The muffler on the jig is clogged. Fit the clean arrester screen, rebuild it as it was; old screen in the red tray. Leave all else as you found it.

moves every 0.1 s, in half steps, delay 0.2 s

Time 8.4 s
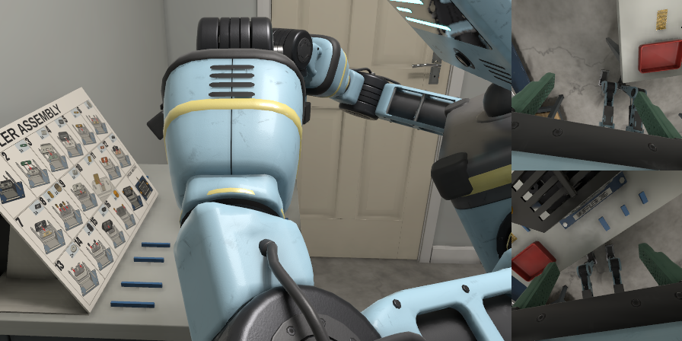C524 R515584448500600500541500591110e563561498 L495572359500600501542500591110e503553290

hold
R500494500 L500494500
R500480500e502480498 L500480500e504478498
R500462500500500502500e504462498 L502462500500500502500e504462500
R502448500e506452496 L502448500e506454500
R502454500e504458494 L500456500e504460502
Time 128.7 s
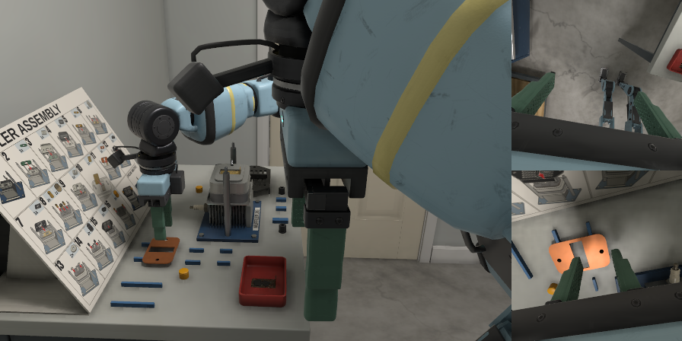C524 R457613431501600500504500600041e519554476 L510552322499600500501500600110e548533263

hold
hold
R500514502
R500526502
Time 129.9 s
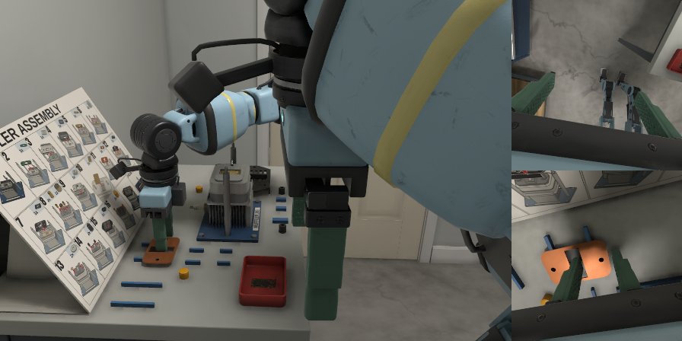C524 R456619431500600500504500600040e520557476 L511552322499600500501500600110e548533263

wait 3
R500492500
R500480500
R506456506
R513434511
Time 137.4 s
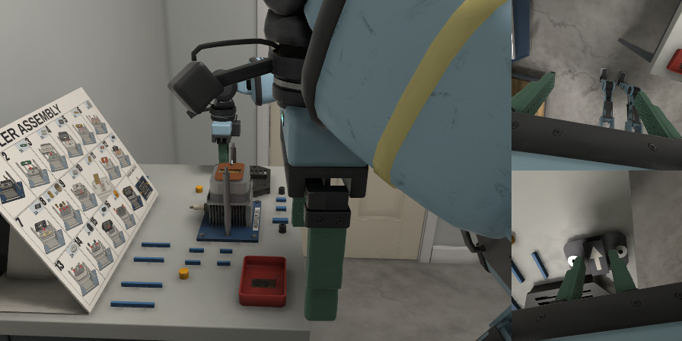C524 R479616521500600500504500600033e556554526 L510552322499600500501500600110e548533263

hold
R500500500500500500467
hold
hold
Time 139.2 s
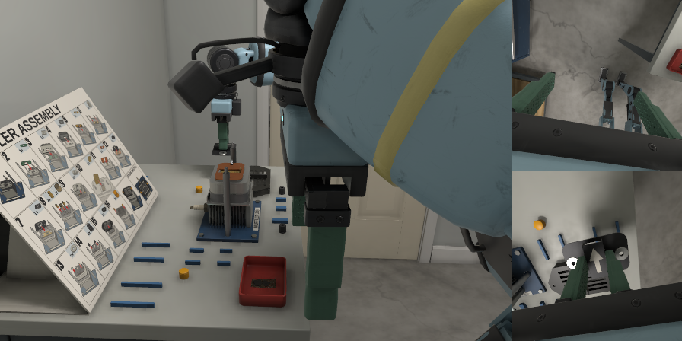C524 R480598514500600500504500600025e557548526 L511552322499600500501500600110e549532263

R506454452
R506456450
R506460448
R506462446
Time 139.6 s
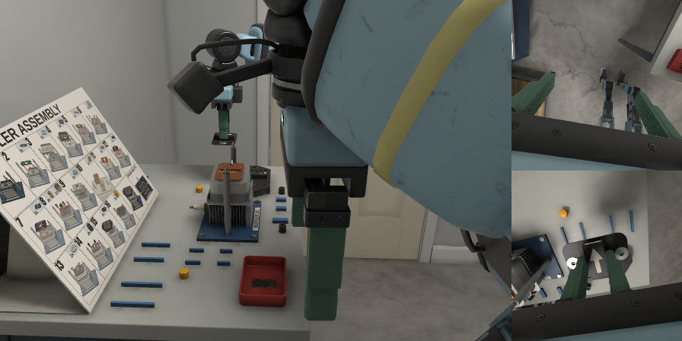C524 R481588504500600500504500600025e556545525 L510552322499600500501500600110e549533263

R505464444
R505466442
R507468442e483480487
R507472440
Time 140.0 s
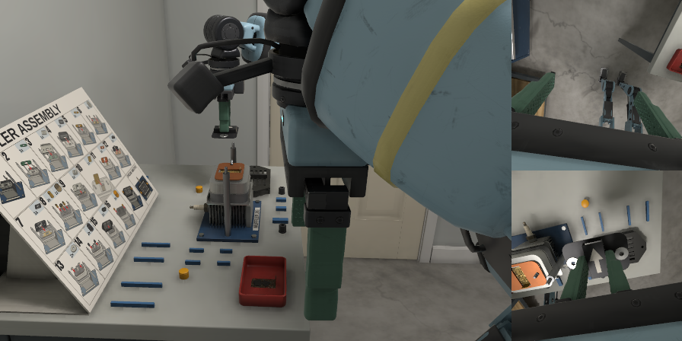C524 R483580493500600500504500600025e553543523 L511552322499600500501500600110e549533263

R507476440
R505480436
R505482436
R507488436
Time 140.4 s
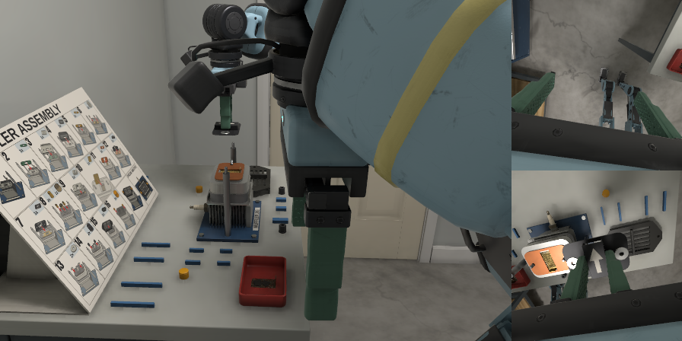C524 R485575480500600500504500600025e549540520 L511552322499600500501500600110e549532263

R507494436
R507506436
R507518440e479496479
R506532450e483506485
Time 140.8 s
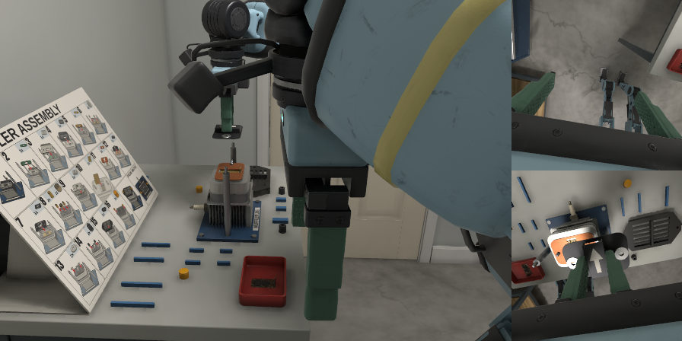C524 R486572467500600500504500600025e543538515 L511552322499600500501500600110e549532263

R502542464e488514491
R501546480
R500534490
R502526496
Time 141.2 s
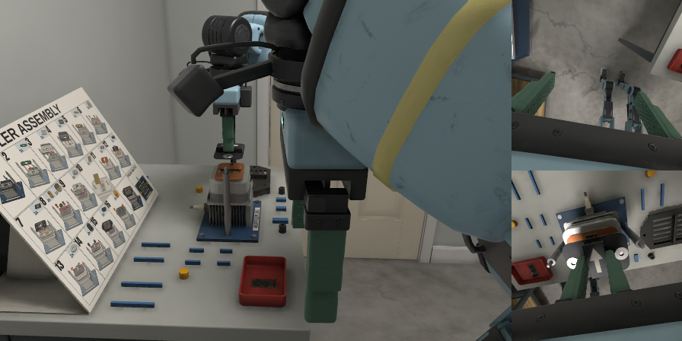C524 R487580456500600500504500600025e539540512 L510552322500600500501500600110e548533263

R502518500
hold
hold
hold
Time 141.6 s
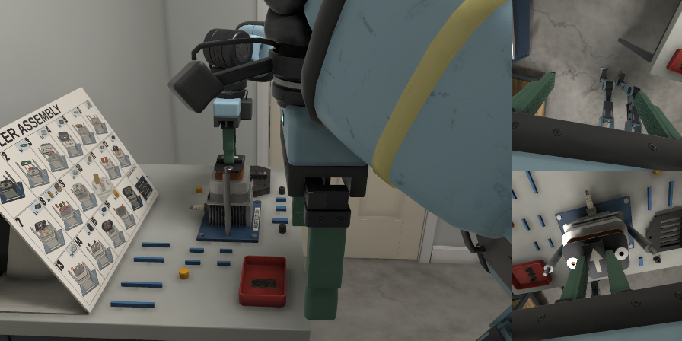C524 R488585455500600500504500600025e539543512 L511552322499600500501500600110e548533264

R498502500
R498506500
R500510500
R500510502
R500510502
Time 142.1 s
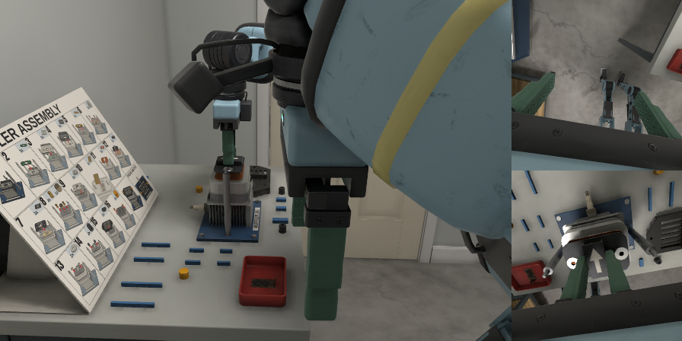C524 R487586455500600500504500600025e539543512 L511552322499600500501500600110e548533264

R500510500
R500512500
R500510500
R500506500
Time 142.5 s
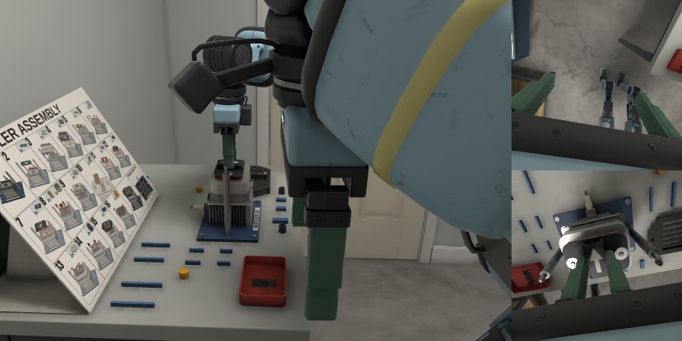C524 R487588455500600500504500600025e539544512 L511552322499600500501500600110e548533264

hold
hold
R500500500500500500515
R500500500500500500508
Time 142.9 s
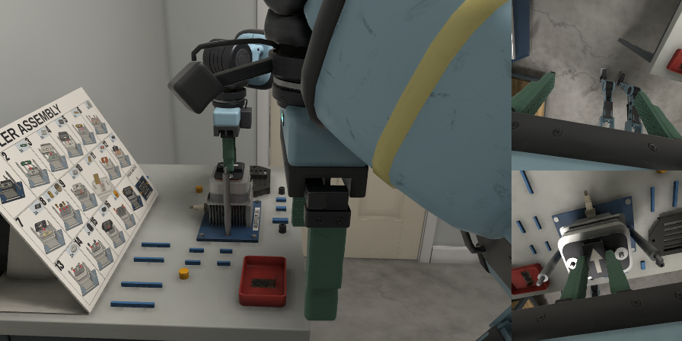C524 R487589456500600500504500600025e539545512 L511552322499600500501500600110e548533264

hold
hold
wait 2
R500490500
R502482502
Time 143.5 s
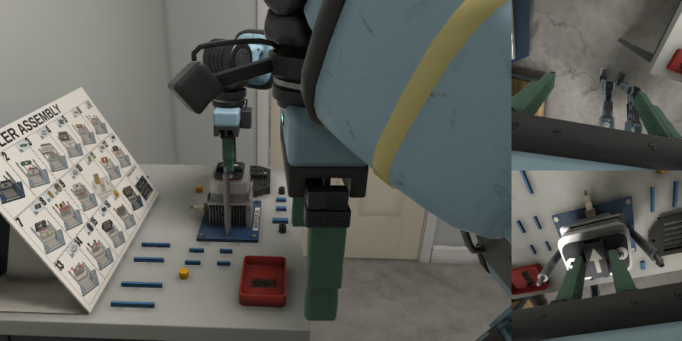C524 R487589456500600500504500600033e539545512 L511552322499600500501500600110e548533264

R513474513
R527474531500500500491
R546488552
R561508567
